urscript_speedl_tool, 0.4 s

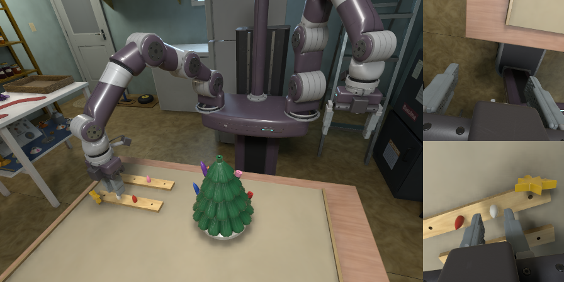R -341 486 481, 0 100 0, -91 0 40, 30. L 358 348 526, -1 100 0, -95 -1 30, 94. Base. Camera 1404, -4 56 83, 100 7 0

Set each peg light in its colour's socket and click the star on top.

speedl(in_tool([0.002, 0.000, 0.059, 0.00, 0.00, 0.00]), a=5) # right
rq_move(173) # right
speedl(in_tool([0.001, 0.000, 0.000, 0.00, 0.00, 0.00]), a=5) # left
rq_move(0) # left
set_base([0.000, 0.000, 0.000])
